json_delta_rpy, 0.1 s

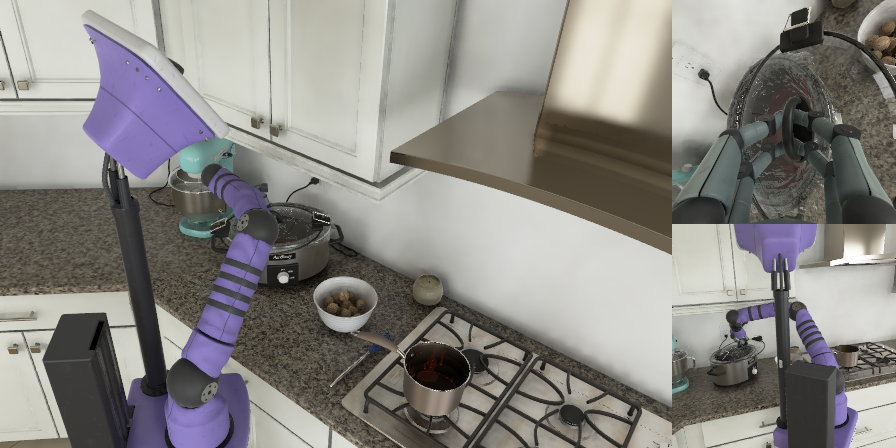R 232 623 1189, 57 37 -73, 4 -90 -43, 1, tips 18 -3 145, 18 14 145, -18 11 144, -18 1 142. Camera 248 -919 2159, 11 83 -55, 99 -11 4

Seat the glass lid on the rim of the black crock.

{"arm": {"position": {"x": 3.4, "y": 14.2, "z": -0.3}, "rotation": {"roll": 0.1, "pitch": -0.1, "yaw": 1.3}, "grip": 0.00, "thumb": {"thumb_x": 1.3, "thumb_y": -0.4, "thumb_z": -0.1}, "index": {"index_x": -0.5, "index_y": -1.0, "index_z": 0.5}}}
